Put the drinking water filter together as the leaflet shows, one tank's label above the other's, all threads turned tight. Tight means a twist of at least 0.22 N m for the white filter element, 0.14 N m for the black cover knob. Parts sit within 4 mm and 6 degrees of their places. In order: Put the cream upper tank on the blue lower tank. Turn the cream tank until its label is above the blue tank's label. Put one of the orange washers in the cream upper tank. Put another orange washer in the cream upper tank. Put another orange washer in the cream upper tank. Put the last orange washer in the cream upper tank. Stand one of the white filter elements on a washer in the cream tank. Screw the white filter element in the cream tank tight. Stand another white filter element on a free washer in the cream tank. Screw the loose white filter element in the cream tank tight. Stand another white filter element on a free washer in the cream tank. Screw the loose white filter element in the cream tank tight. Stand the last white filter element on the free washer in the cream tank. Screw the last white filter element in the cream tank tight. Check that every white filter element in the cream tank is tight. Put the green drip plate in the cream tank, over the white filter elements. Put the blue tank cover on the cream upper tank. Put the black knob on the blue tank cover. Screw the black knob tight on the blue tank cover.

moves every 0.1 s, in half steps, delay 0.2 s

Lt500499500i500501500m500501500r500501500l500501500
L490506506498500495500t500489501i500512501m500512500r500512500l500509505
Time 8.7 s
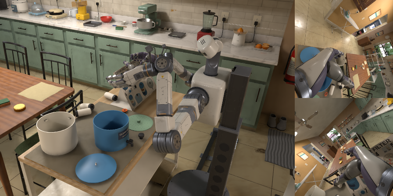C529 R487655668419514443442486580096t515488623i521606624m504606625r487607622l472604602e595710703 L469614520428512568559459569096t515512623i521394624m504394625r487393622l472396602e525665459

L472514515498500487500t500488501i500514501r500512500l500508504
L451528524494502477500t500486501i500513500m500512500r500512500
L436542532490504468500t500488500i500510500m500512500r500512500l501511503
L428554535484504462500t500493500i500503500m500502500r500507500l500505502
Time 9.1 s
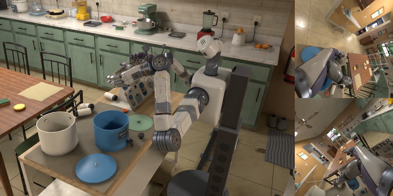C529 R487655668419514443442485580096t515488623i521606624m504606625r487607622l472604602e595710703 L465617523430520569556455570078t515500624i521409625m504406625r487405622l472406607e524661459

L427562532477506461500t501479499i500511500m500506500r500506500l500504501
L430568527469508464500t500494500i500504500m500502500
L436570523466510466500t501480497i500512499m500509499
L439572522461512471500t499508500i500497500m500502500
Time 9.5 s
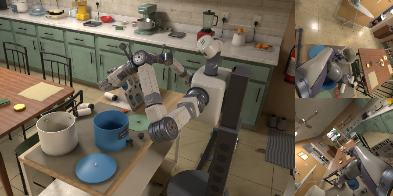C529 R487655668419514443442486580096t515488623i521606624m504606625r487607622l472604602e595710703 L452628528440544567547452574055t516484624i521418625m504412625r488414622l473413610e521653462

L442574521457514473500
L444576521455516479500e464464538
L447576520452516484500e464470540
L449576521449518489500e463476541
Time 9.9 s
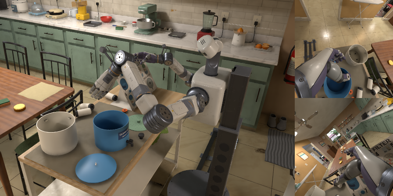C529 R487655668419514443442486580096t515488623i521606624m504606625r487607622l472604602e595710703 L440644532458572555546465582056t515488624i521417625m504416625r488415622l473413609e515643468

L450574522449520494500
L453574525450524496500
L455572526450526501500
L457572527449526507500
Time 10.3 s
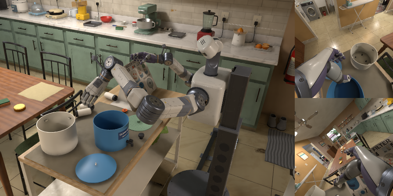C529 R487655668419514443442486580096t515488623i521606624m504606625r487607622l472604602e594710704 L430661536470590530555491583059t514490624i521416625m504416625r488415622l473413609e507638476

L455572531449528512500
L456568533451530515500
L456566536452532518500
L461560536458532521500e472494544
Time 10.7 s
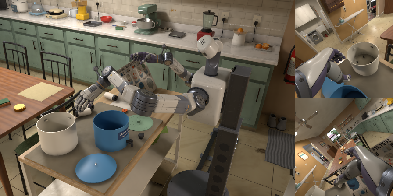C529 R487655668419514443442486580096t515488623i521606624m504606625r487607622l472604602e594710704 L421676541468595502570522568060t514490624i521416625m504416625r488415622l473413609e501635486

L461556536458534523500e475494543
L467546533467530521500
L475534526477522518500
L485518515487514511500
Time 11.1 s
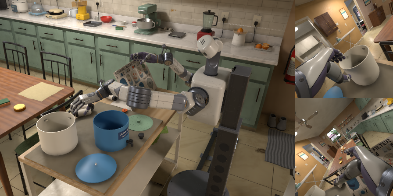C529 R487655668419514443442486580096t515488623i521606624m504606625r487607622l472604602e595710703 L412687547453587483577550539060t515490624i521416625m504416625r488415622l473413609e495634495

hold
L499500502
hold
hold
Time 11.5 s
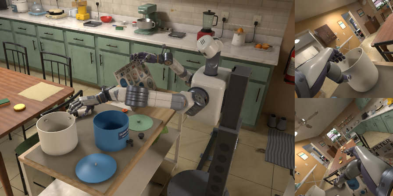C529 R487655668419514443442486580096t515488623i521606624m504606625r487607622l472604602e595710703 L409691550446582480577558528060t515490624i521416625m504416625r488415622l473413609e492635499

L494520499
L488540498e490504520
L481556497e486500531
L480558499
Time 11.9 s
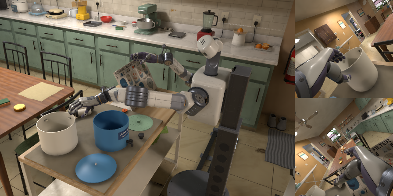C529 R487655668419514443442485580096t515488623i521606624m504606625r487607622l472604602e595710703 L408693550446582480577557529060t515490624i521416625m504416625r488415622l473413609e492635499

L483552498500498500500
L488542496t500494500i500506500m500506500r500506500l500505500
L490534497t500488500i500512500m500512500r500512500l500511500
L493530496t500488500i500512500m500512500r500512500l500511500
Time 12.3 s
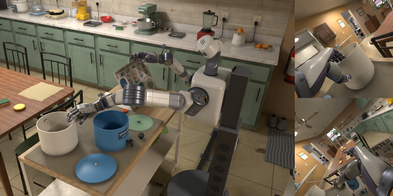C529 R487655668419514443442486580096t515488623i521606624m504606625r487607622l472604602e595710703 L404704549446582480577557529059t515490624i521416625m504416625r488415622l473413609e489637505

L495518497t501500500i500501500m500501500r500506500
L498508499t501490498i500505499m500503499r500505500l500505500
Lt502475493i500513497m500507498l499500500
Lt503469491i499517496m500510498r500505500l500501500
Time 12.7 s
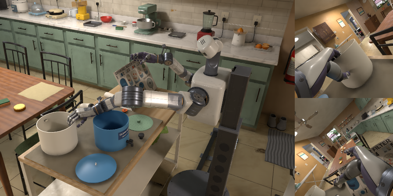C529 R487655668419514443442486580096t515488623i521606624m504606625r487607622l472604602e595710703 L403709549446582479577558529040t515480624i521426625m504425625r488428622l473424609e487640507

Lt503470488i499517495m500510497r500504500l500502500
L499500497502500501500t503473488i500512496m500507498l500503500
Li500512497m500506499r500502500l500503500
Lt503474487i500512497m500505499r500505500l499503500
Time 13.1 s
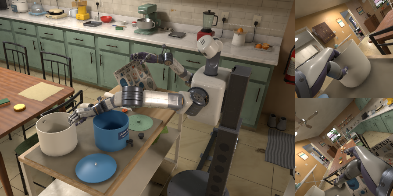C529 R487655668419514443442486580096t515488623i521606624m504606625r487607622l472604602e595710703 L403709549447583480577556529009t516463621i520441622m504438622r488433622l473424609e487640506

L498500499t503472486m500504499l499504500
Lt503470485i499513496m500505499r500506500
Lt503469484i499513496m500504499l500503500
L496490498i500514496m500504500r500504500l500503500
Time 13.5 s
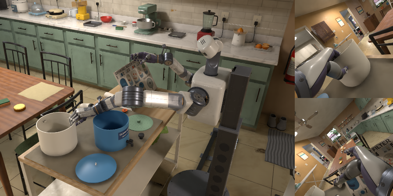C529 R487655668419514443442486580096t515488623i521606624m504606625r487607622l472604602e595710703 L404709549448583481578555530004t516462621i520443622m504443621r488438622l473426609e487640506

L496470498t504468483m500503500r500503500l500503500
L502446496i500514495m500504499r500503500l500503500
L514430490499504506500t504468483i499514495m501505498r500503500l499503500
L526414480496508507500
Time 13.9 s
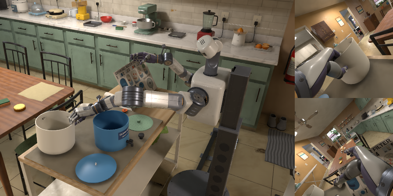C529 R486656668419514443442486580096t515488623i521606624m504606625r487607622l472604602e595710703 L403705548448583481578555530000t516460621i521445622m504446622r488442622l473428609e489638504

L535404468497514505500
L540396462497518505500t504467482i499515494m500506498r500501500l500503500
L546402459498524504500t503467481i499516493m500507497r500502500
L552406461498528504500
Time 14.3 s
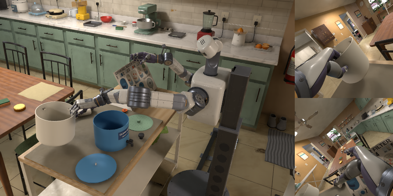C529 R487655668419514443442486580096t515488623i521606624m504606625r487607622l472604602e595710704 L409687543446583485580556523000t517460622i521445623m505446622r488444622l473430609e498633489

L556412462500532504500
L560420463500536504500t503466481i498516494r501506497l499502500
L561430464498542504500
L564440468498548504500
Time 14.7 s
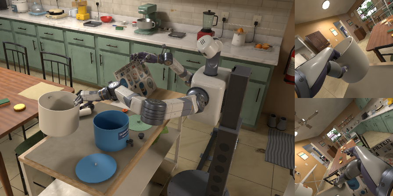C529 R487655668419514443442486580096t515488623i521606624m504606625r487607622l472604602e595710704 L418672536444583496583556508000t517460622i522446623m505447622r488445622l473431609e511638473

L566450473500550504500t504466480r500503499l500502500
L567460476500552504500e530664495
L568468477499554506500e524626510
L570478478500556504500i500516493l500502500e523596512
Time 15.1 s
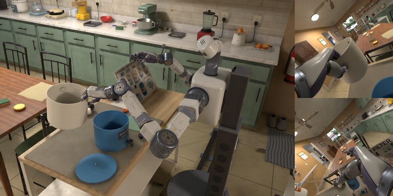C529 R487655668419514443442485580096t515488623i521606624m504606625r487607622l472604602e595710704 L431662530447583514581555481000t517460622i520446624m505448622r488447621l472433609e522669460

L572486479500558504500e519578515
L568494481500558504500e515560515
L567500488503558504500t503465480m500507496r500501499l500502500e510548514
L568506490503556504500
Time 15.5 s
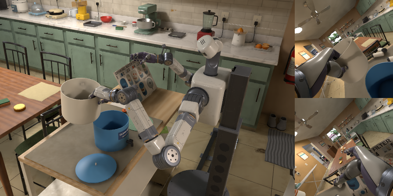C529 R487655668419514443442486580096t515488623i521606624m504606625r487607622l472604602e595710704 L445659527456583533567555451000t517460622i520446624m505448622r488447621l472435609e526690462

L569510493503556504500
L563510497502550501500
L552506500502540501500
L534504500502524501500
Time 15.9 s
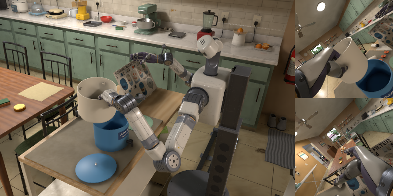C529 R487655668419514443442486580096t515488623i521606624m504606625r487607622l472604602e595710703 L459661526471583548543556429000t517460622i520446624m504448622r488447621l472436609e528698465

L516500499504512502500
L505496498
hold
hold
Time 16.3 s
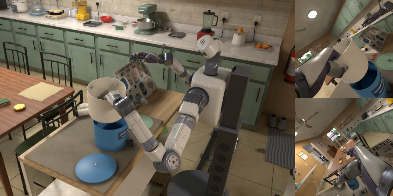C529 R487655668419514443442486580096t515488623i521606624m504606625r487607622l472604602e595710703 L465663526479583551532555423000t517460622i520446624m504448622r488447621l472436609e528700466

L503496499505498503500
hold
L504500502502502501500
L508506506495504497500
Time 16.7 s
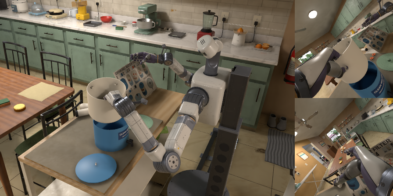C529 R487655668419514443442486580096t515488623i521606624m504606625r487607622l472604602e595710703 L465663526479583552532556424000t517460622i520446624m504448622r488447621l472436609e528700466

L511512510487506495500
L514516512482508495500
L511518510486506497500t502465479m500508495r500501500l501501500
L506520505
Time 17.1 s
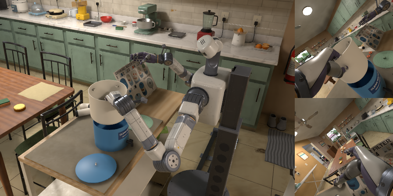C529 R487655668419514443442486580096t515488623i521606624m504606625r487607622l472604602e595710703 L467666527484588544531547417000t517460622i520446624m504448622r488447621l472436609e527697465

L502516501
hold
L503498499
hold
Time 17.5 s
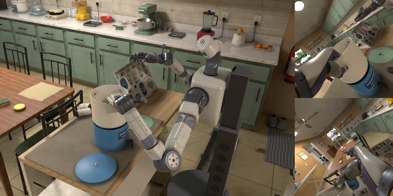C529 R487655668419514443442486580096t515488623i521606624m504606625r487607622l472604602e595710703 L468670528485590541531543415000t516460622i520446624m503448622r487447621l473436609e528698465

hold
hold
Ll499501500
L501496498502500501500
L501498498499502502500
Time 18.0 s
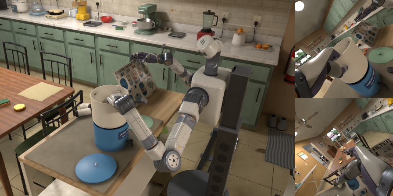C529 R487655668419514443442486580096t515488623i521606624m504606625r487607622l472604602e595710703 L468670528485590541531543415000t516460622i520446624m503448622r487447621l473436609e528698465

L501504498499502502500t502465479r500500501l500502500
L500510500
L500514500
L501514498
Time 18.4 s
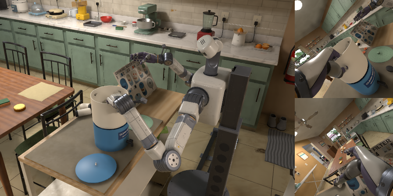C529 R487655668419514443442486580096t515488623i521606624m504606625r487607622l472604602e595710703 L468671528486591539530541414000t516460622i520446624m503448622r487447622l472437609e528697465

L503510499
L503504499
hold
L500498500
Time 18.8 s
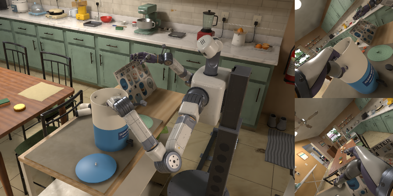C529 R487655668419514443442486580096t515488623i521606624m504606625r487607622l472604602e595710703 L468674528486591539530541414000t516460622i520446624m503448622r487447622l472437609e529700466

hold
L500502500500500500500t500473487i500512495m501507496r500500499
Lt500490497i500504499m501502499r500500499l500501500
Lt500501500i500499500m500499500r500499500l500499500
Lt500503500i499497500m500497500r500496501l500496500
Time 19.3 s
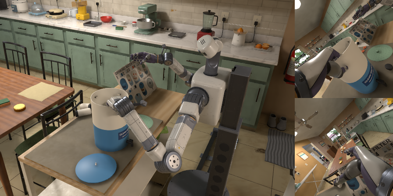C529 R487655668419514443442486580096t515488623i521606624m504606625r487607622l472604602e595710703 L468674528486592538530540414000t516460622i521446624m503448622r487447622l472437609e529699465

L500502500t500504499i500495500m499495500r500494501
Lt499519501i500481501m499483502r500481500l500488500
Lt499525501i501474501m500478503r500477499l500486500
L500500500500500500500t499519501i501483501r500482499l500487500
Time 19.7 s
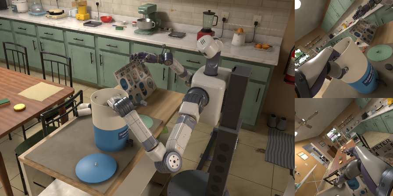C529 R487655668419514443442486580096t515488623i521606624m504606625r487607622l472604602e595710703 L468674528486591538530541414008t516464622i520441624m503443622r487442623l473433609e529700465

Lt499508501m501490501r500491499
hold
hold
Lm500499500
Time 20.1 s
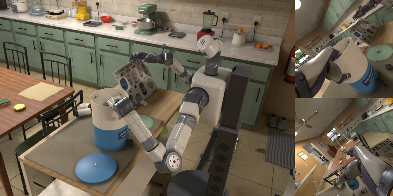C529 R487655668419514443442486580096t515488623i521606624m504606625r487607622l472604602e595710703 L468674528486591539530541414050t515486624i521420625m504422625r487420622l473418610e529700466

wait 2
L502474496
L502448492
L503434490
L505440491
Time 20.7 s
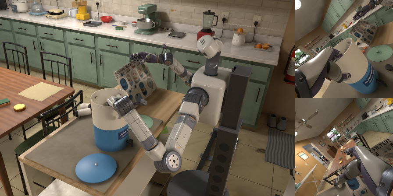C529 R487655668419514443442486580096t515488623i521606624m504606625r487607622l472604602e595710703 L468671527486591539530541414050t515486625i521421625m504421625r487420621l473418610e529699465

L503464495e494468490
L501486498
hold
hold
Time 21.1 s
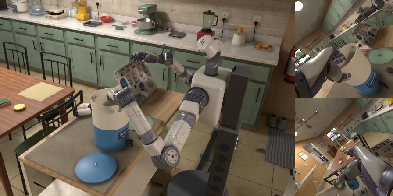C529 R487655668419514443442486580096t515488623i521606624m504606625r487607622l472604602e595710703 L469661526486591538530541414050t515486625i521421625m504421625r487420621l473418610e525690463

hold
R500498500 L500498500
R500492500e500492500 L500492500e500492500
R500482500e500480500 L500482500e500482500
R500472500e503470499 L500472500e502472501
R500462500e503462499 L500464500e502462501
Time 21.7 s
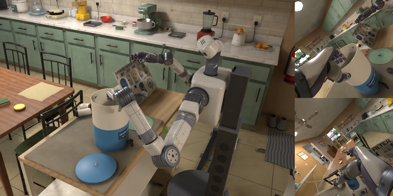C529 R487655668419514443442486580096t515488623i521606624m504606625r487607622l472604602e594709704 L469660526486591539530541414050t515486625i521421625m504421625r487420621l473418610e526689463

R500454500e500454500 L500454500e500454500
R500446500e495450502 L500446500e498448499
R500446500e495450502 L500446500e496446498
R500448500e497452501 L500448500e498450499
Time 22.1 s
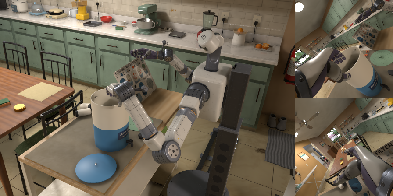C529 R487646668419514443442485580096t515488623i521606624m504606625r487607622l472604602e594699704 L469651526486591539530541414050t515486625i521421625m504421625r487420621l473418610e525679463

R500452500e500452500 L500452500e500452500
R500452500e500452500 L500452500e500452500
R500452500e500454500 L500454500e500454500
R500452500e500454500 L500454500e500454500
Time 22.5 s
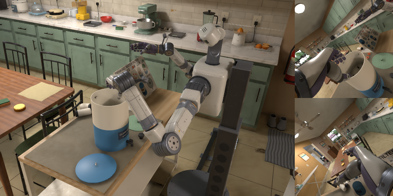C529 R487636668419514443442486580096t515488623i521606624m504606625r487607622l472604602e594691704 L469642526486591539530541414050t515486625i521421625m504421625r487420621l473418610e525671463

R500452500e500452500 L500452500e500452500
R500454500e500454500 L500452500e500452500
R500456500e502456501 L500456500e500456500
R500460500e503458499 L500460500e500460500
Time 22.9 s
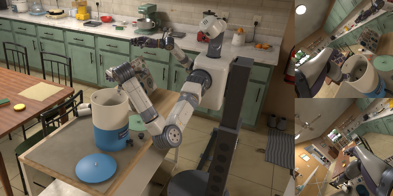C529 R487626668419514443442486580096t515488623i521606624m504606625r487607622l472604602e593682704 L468632526486591539530541414050t515486625i521421625m504421625r487420621l473418610e525661463

R500458500e502456501 L500458500e500458500
R500454500e500456500 L500454500e500454500
R500454500e500454500 L500454500e500454500
R500454500e500456500 L500454500e500454500
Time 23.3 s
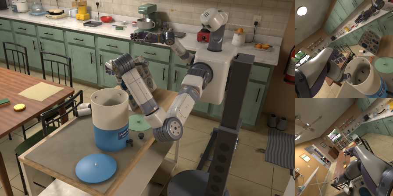C529 R487616668419514443442486580096t515488623i521606624m504606625r487607622l472604602e594670704 L469622526486591539530541414050t515486625i521421625m504421625r487420621l473418610e525650463

R500458500e500456500 L500458500e500458500
R500458500e500458500 L500458500e500458500
R500458500e500458500 L500458500e500458500
R500458500e500460500 L500460500e500458500
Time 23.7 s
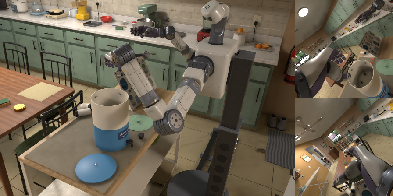C529 R487608668419514443442486580096t515488623i521606624m504606625r487607622l472604602e594663704 L469614526486591539530541414050t515486625i521421625m504421625r487420621l473418610e525643462

R500458500e500460500 L500460500e500460500
R500460500e500460500 L500460500e500460500
R500462500e503460499 L500460500e500460500
R500468500e507462499 L500466500e504464502
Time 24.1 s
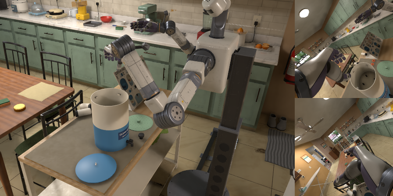C529 R487600668419514443442486580096t515488623i521606624m504606625r487607622l472604602e593655704 L469606526486591539530541414050t515486625i521421625m504421625r487420621l473418610e525634462

R500476500e508470497 L500476500e504474502
R500486500e505484498 L500486500
hold
hold
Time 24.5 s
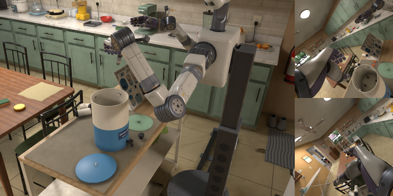C529 R487593668419514443442485580096t515488623i521606624m504606625r487607622l472604602e594647704 L469599526486591539530541414050t515486625i521421625m504421625r487420621l473418610e526627463

hold
hold
hold
hold
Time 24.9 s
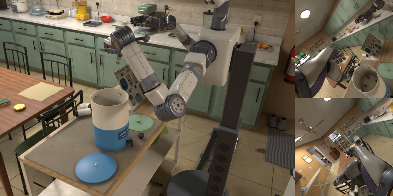C529 R487592668419514443442486580096t515488623i521606624m504606625r487607622l472604602e595647703 L468598526486591539530541414050t515486625i521421625m504421625r487420621l473418610e526627463

L500500500 B500501507
R500500500 B500503519
B500506534
B500508547
B501510559
